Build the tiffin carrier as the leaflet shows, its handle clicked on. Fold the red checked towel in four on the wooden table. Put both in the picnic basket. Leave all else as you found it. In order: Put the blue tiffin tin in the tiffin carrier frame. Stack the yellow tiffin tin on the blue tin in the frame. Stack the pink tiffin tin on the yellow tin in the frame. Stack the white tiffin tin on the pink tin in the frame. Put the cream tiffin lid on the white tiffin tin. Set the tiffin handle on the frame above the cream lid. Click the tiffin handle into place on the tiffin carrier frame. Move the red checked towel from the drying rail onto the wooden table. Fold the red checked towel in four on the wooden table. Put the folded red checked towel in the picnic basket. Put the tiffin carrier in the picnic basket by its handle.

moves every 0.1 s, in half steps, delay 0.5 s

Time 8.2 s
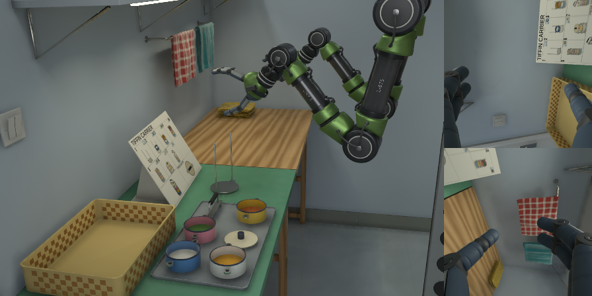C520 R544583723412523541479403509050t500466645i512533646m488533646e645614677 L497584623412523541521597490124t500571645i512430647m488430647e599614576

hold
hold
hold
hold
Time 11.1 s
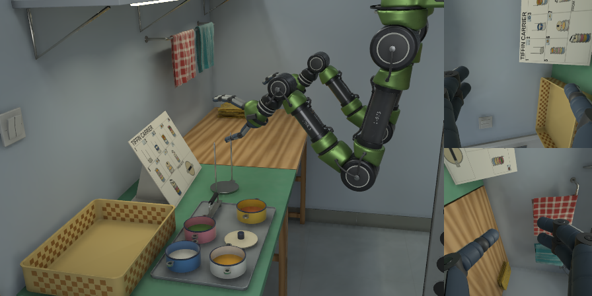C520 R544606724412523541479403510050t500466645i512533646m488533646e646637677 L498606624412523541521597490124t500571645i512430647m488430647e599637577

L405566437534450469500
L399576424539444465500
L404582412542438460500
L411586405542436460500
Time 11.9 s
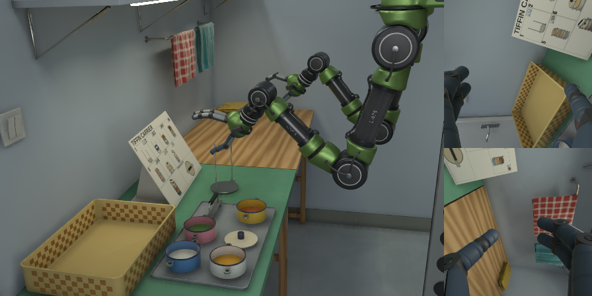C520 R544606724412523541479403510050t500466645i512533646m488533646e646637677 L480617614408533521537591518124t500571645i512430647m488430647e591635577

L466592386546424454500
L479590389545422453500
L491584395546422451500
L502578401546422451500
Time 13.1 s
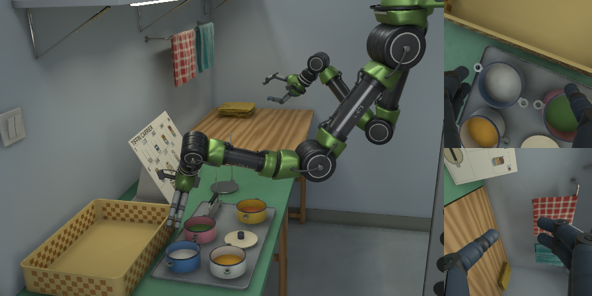C520 R544606724412523541479403510050t500466645i512533646m488533646e646637677 L460665559478596485485512598124t500571645i512430647m488430647e560620560

L504498500500498500500
hold
L502498501
L502500501t500497500i500504500m500504500
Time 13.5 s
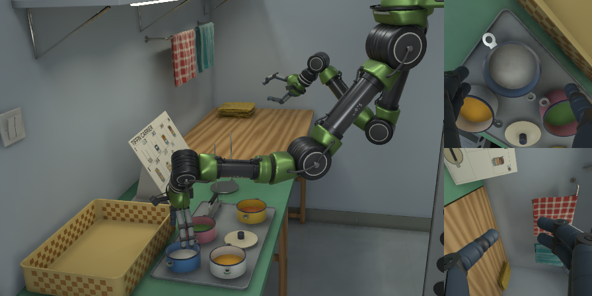C520 R544606724412523541479403510050t500466645i512533646m488533646e646637677 L464670551499600499459500591124t500571645i512430647m488430647e556616555

L503512499t500493502i500505501m500505501
L504526498t500497500i500503500m500503500
L505544496t500492502i500506502m500506502
L506554494t500501500i500500499m500500499
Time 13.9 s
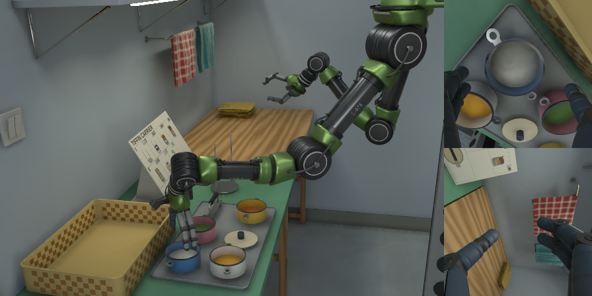C520 R544606724412523541479403510050t500466645i512533646m488533646e646637677 L464670551500600500457500590124t500571645i512430647m488430647e556616555

L506554494t500502499i500499499m500499499
L505550496i500497499m500497499
L503542499t500502499
L502534501
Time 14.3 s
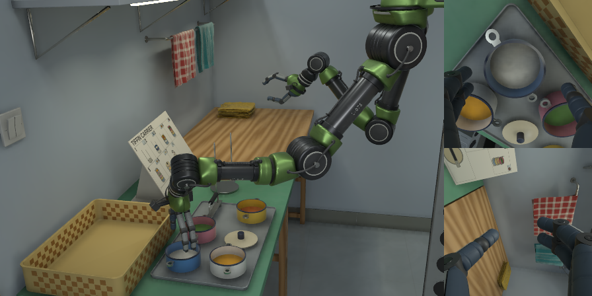C520 R544606724412523541479403510050t500466645i512533646m488533646e646637677 L464673551500600500457500590115t500566646i512434647m488434647e556616555

L503520502
hold
hold
L503498499t500495500i500504500m500504500
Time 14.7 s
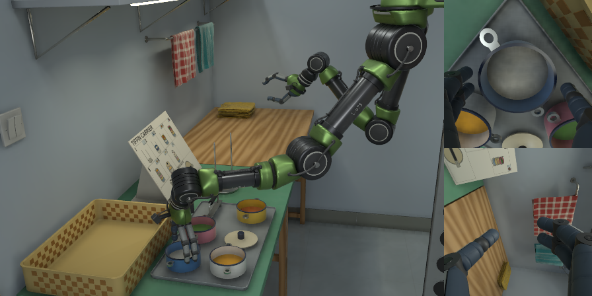C520 R544606724412523541479403510050t500466645i512533646m488533646e646637677 L465683550500600500457500590116t500567645i512434647m488434647e556616554

Lt500488500i500512500m500512500
Li500512500m500512500
L502498501t500494501i500505501m500505501
Lt500486502i500509502m500509502
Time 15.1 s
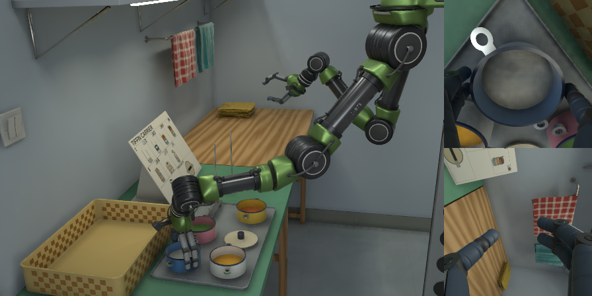C520 R544606724412523541479403510050t500466645i512533646m488533646e646637677 L465686550500600500457500590117t500567645i512433647m488433647e556616554

Lt500476501i500517502m500517502
Lt500475500i500520501m500520501
Lt500475499i500522500m500522500
hold
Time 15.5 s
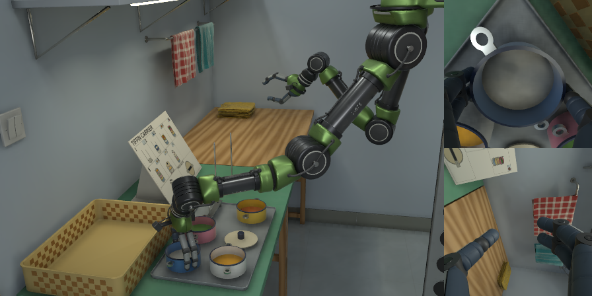C520 R544606724412523541479403510050t500466645i512533646m488533646e646637677 L465687550500600500457500590099t500558646i512442647m488442647e555615554

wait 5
L503498502
hold
hold
L503478502500498500500
L503454502
L503414507
L506388513
L512376541
L520382572
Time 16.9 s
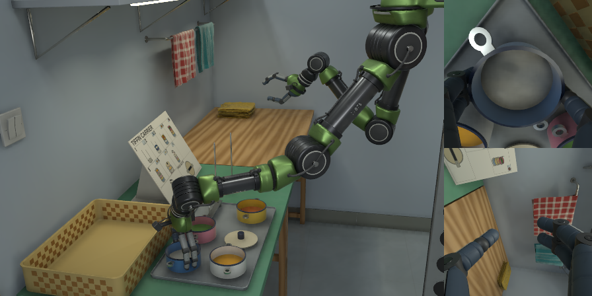C520 R544606724412523541479403510050t500466645i512533646m488533646e646637677 L465687550500600500457500590095t500555646i512443647m488443647e556616554

L527404610
L532424635
L534436650
L537440654
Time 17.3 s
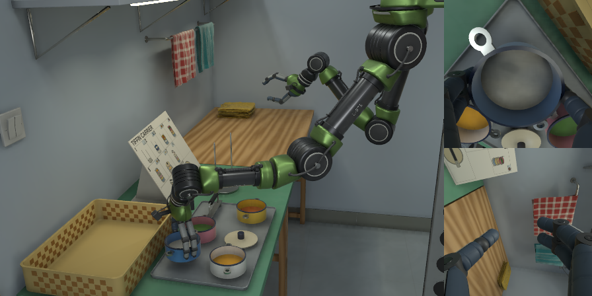C520 R544606724412523541479403510050t500466645i512533646m488533646e646637677 L465676551500600500456500590095t500555646i512443647m488443647e557617555

L537442654
L537442654
L538442652
L538442652
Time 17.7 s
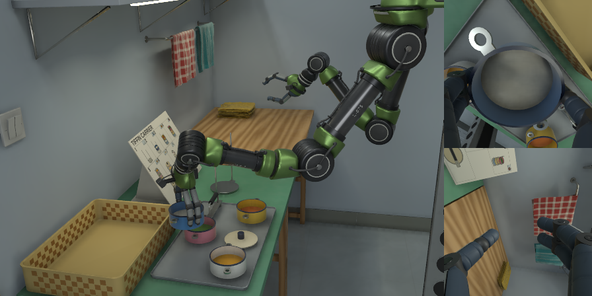C520 R544606724412523541479403510050t500466645i512533646m488533646e646637677 L469658566500600500456500590095t500555646i512443647m488443647e561621562

L537442654
L537442654
L537442654
L537446654
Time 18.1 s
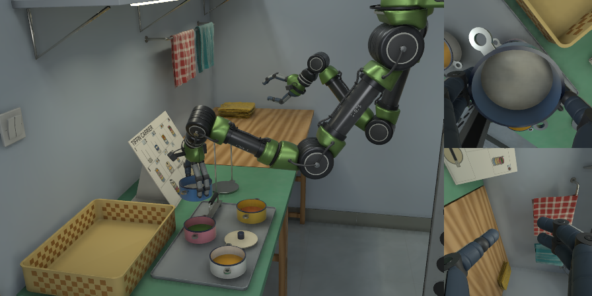C520 R544606724412523541479403510050t500466645i512533646m488533646e646637677 L475647596500600499456500590095t500555646i512443647m488443647e564623575

L537454657
L537466657
L538478660
L538490660
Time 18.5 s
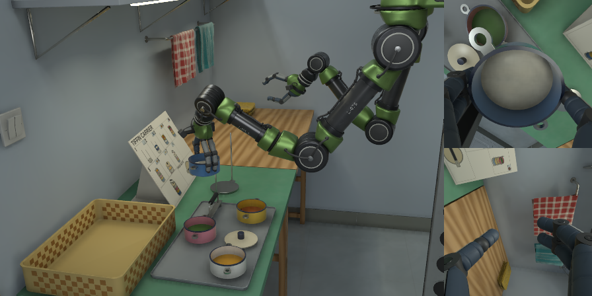C520 R544606724412523541479403510050t500466645i512533646m488533646e646637677 L481638622500600499456500590095t500555646i512443647m488443647e563621586

L538494655
L536496644
L528498615
L521498582
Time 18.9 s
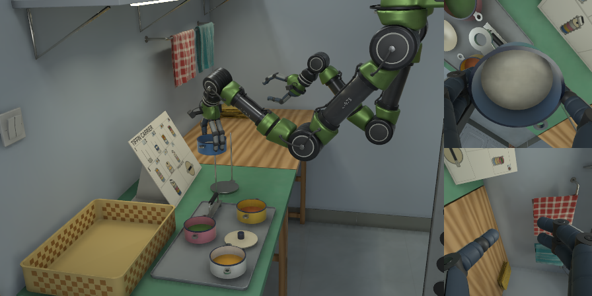C520 R544606724412523541479403510050t500466645i512533646m488533646e646637677 L488631649500600499456501590095t500555646i512443647m488443647e562616599

L512498544
hold
hold
hold
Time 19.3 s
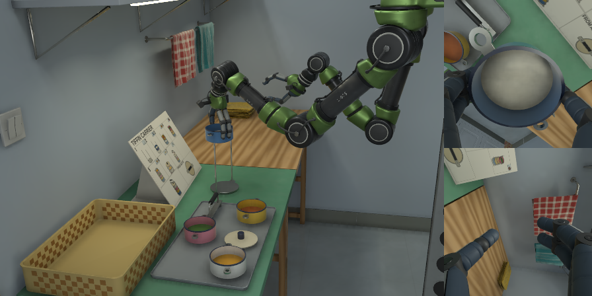C520 R544606724412523541479403510050t500466645i512533646m488533646e646637677 L494630675500600499456501590095t500555646i512443647m488443647e563610612

L501498498
hold
L501500498
L501514498
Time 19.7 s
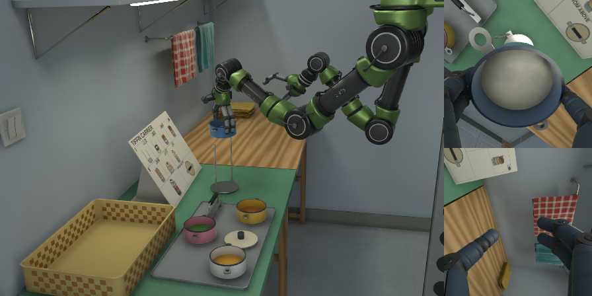C520 R544606724412523541479403510050t500466645i512533646m488533646e646637677 L496630683500600500456500590095t500555646i512443647m488443647e563608615

L501530498
L500546500500502500500
L500550500
L500548500
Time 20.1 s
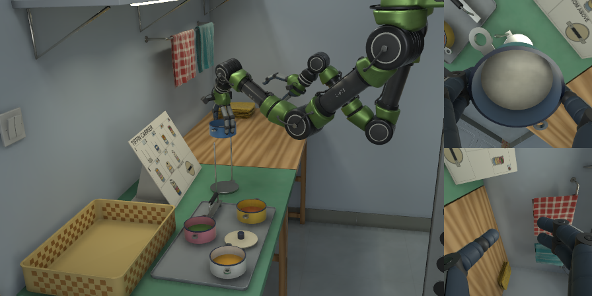C520 R544606724412523541479403510050t500466645i512533646m488533646e646637677 L496630683500600500456500590095t500555646i512443647m488443647e563608615

L501542498
L501538498
L501540498
L501556498502500501500
